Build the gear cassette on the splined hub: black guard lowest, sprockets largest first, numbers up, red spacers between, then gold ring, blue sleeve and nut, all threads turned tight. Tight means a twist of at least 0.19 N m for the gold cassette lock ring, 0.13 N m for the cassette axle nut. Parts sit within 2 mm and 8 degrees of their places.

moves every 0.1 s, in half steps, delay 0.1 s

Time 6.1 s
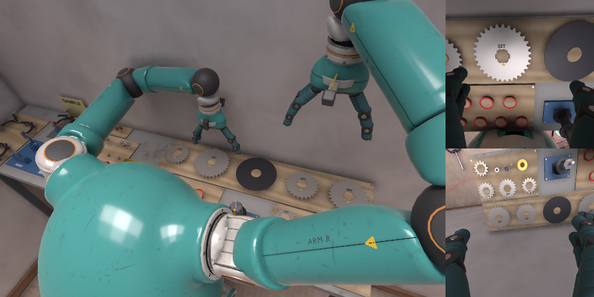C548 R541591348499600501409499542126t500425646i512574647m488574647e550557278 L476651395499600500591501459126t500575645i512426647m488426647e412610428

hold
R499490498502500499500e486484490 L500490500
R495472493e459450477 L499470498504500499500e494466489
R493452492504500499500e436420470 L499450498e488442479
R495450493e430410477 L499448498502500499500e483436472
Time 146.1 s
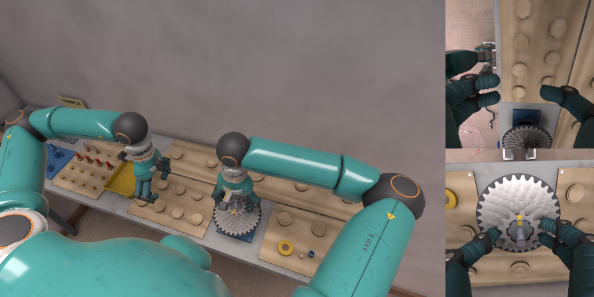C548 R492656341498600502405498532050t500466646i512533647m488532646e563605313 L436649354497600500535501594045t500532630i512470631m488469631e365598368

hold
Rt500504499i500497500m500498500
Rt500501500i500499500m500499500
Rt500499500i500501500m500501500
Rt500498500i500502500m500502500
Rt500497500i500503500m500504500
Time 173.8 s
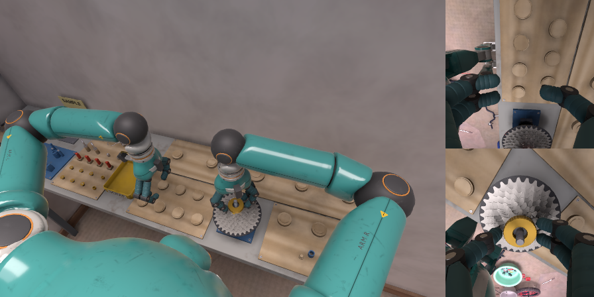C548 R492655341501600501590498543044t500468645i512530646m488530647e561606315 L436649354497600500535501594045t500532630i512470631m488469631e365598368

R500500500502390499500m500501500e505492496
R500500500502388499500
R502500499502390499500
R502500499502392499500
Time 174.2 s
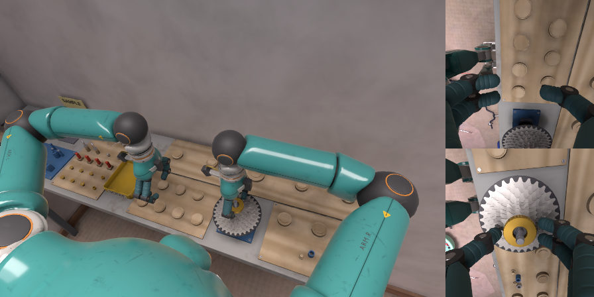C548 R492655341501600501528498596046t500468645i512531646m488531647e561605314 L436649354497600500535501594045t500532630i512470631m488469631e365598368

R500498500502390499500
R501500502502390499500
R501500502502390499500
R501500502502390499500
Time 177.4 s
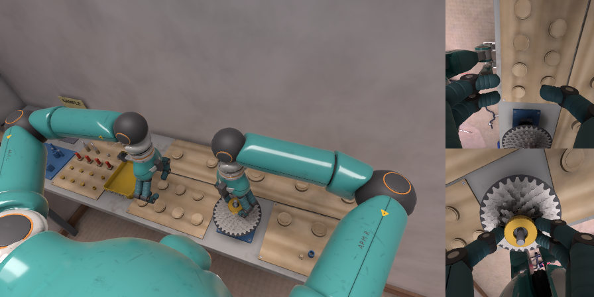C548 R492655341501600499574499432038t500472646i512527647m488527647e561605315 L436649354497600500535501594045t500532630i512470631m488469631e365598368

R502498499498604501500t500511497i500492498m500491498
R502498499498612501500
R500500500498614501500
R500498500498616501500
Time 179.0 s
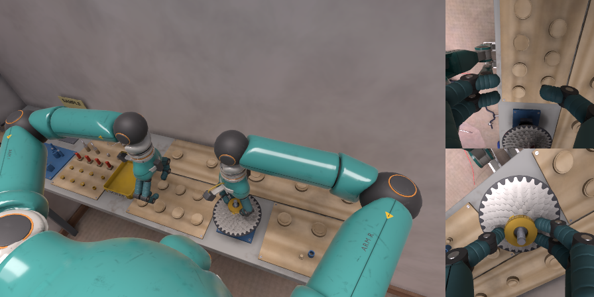C548 R492655340499600501446499584037t500473645i512527646m488527647e562605314 L436649354497600500535501594045t500532630i512470631m488469631e365598368

R498500501498616501500
R501500502499616503500
R501498502499614503500
R501498502498616501500
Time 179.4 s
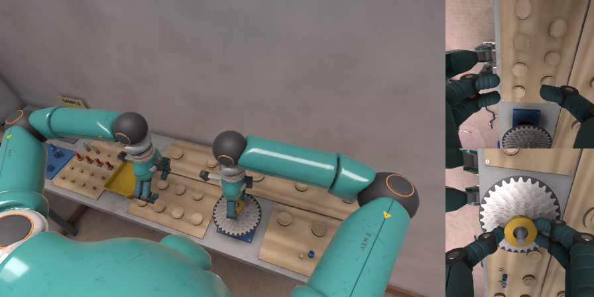C548 R492655340500600501530499595037t500473645i512526646m488526647e562606314 L436649354497600500535501594045t500532630i512470631m488469631e365598368

R501500502498614501500
R501500502498614501500
R501498502498612501500
R501498502498594501500
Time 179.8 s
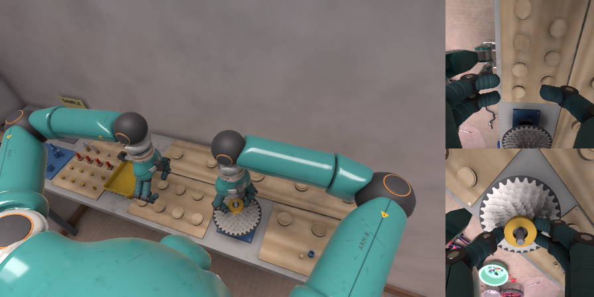C548 R492655341501600501592498539037t500472646i512526646m488526647e561606315 L436649354497600500535501594045t500532630i512470631m488469631e365598368

R501500502498570501500e500494500
R500500500498540501500
hold
hold
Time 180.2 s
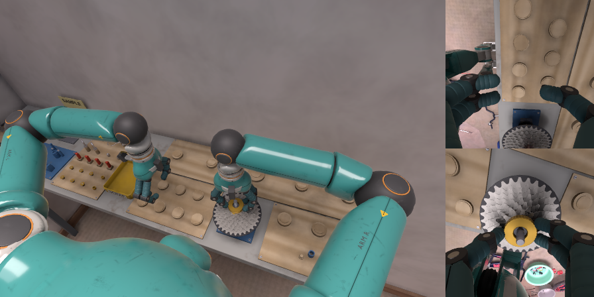C548 R492655341502600500600498496037t500472646i512526646m488526647e560606315 L436649354497600500535501594045t500532630i512470631m488469631e365598368

hold
Rt500510497i500493499m500493498
R501498502500498500500t500505499i500497499m500497499
R501498502500494500500t500499500i500501500m500501500
R500498500500484500500t500498500i500502500m500501500
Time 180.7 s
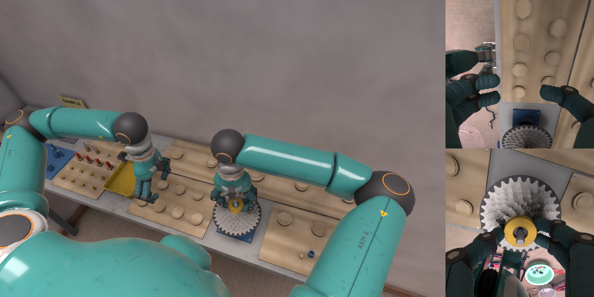C548 R492655341502600500600498497037t500472646i512526646m488526647e560606315 L436649354497600500535501594045t500532630i512470631m488469631e365598368

R500500500502468499500t500497500i500503500m500503500
R502500499502438499500t500497500i500504500m500504500
R501500497502410499500i500502500m500503500
R499500498502400499500i500502500m500502500
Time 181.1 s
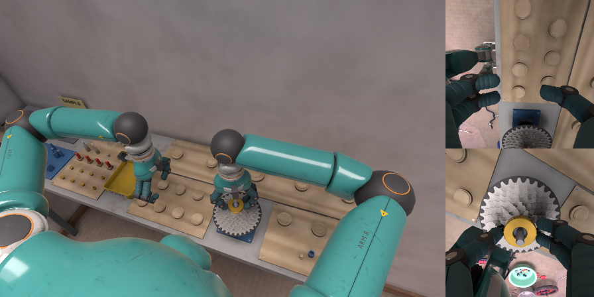C548 R492655341502600501597498525043t500469646i512530646m488529647e561606315 L436649354497600500535501594045t500532630i512470631m488469631e365598368

R500500500502396499500
R502500499500394500500
R502500499500396500500
R502500499502396499500
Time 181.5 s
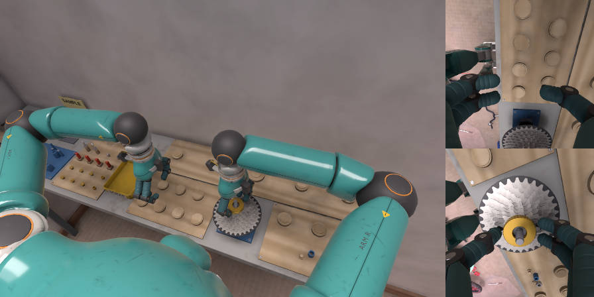C548 R492655341501600501552499586046t500468646i512531646m488531647e561606314 L436649354497600500535501594045t500532630i512470631m488469631e365598368

R500500500502396499500
R500500500502394499500
R502500499502396499500
R502500499502396499500
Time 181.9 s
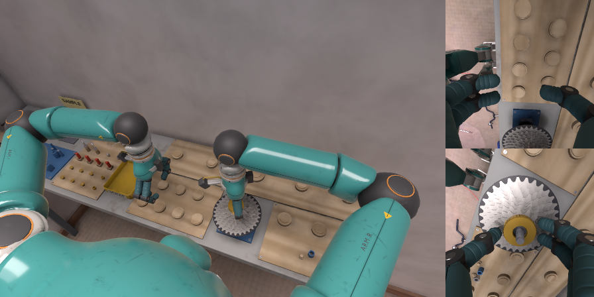C548 R492655341500600501475499597046t500468646i512531646m488531647e562606314 L436649354497600500535501594045t500532630i512470631m488469631e365598368

R500500500502396499500e501492497
R501500502502394499500
R501500502502398499500
R500502500502412499500
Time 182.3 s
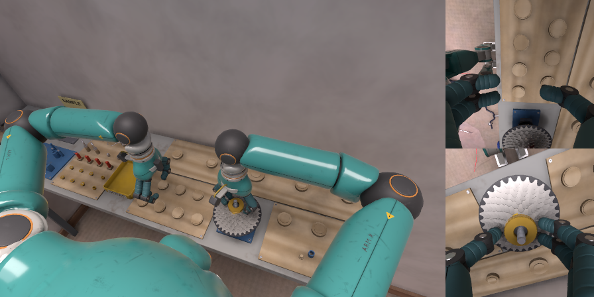C548 R492654341499600501413499550046t500468646i512531646m488531647e562605313 L436649354497600500535501594045t500532630i512470631m488469631e365597368

R500500500502432499500
R500498500500462500500
hold
R498500501500498500500
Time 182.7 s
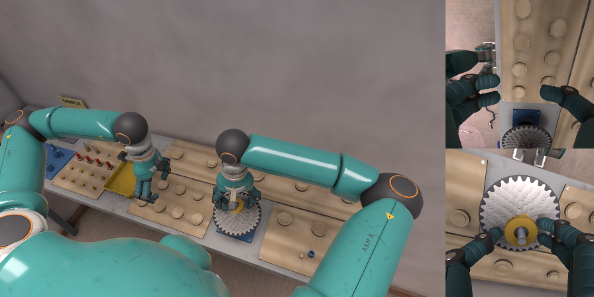C548 R492655341499600500400499501046t500468646i512531646m488531647e562605313 L436649354497600500535501594045t500532630i512470631m488469631e365598368

hold
Rt500505500i500496500m500495500
Ri500495500
R500500500500502500500t500506500m500495500
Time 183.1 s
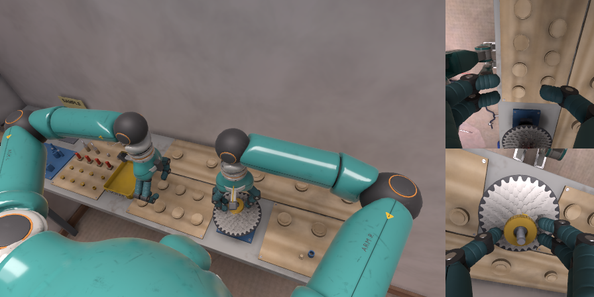C548 R492655341499600500400499500045t500469646i512531646m488530647e562605313 L436649354497600500535501594045t500532630i512470631m488469631e365598368

R500500500500506500500t500501500i500495500m500495500
R500500500500510500500t500504499i500498500m500497499
R500500500500520500500t500509497i500495498m500494498
R502500499500534500500t500514495i500492497m500491497
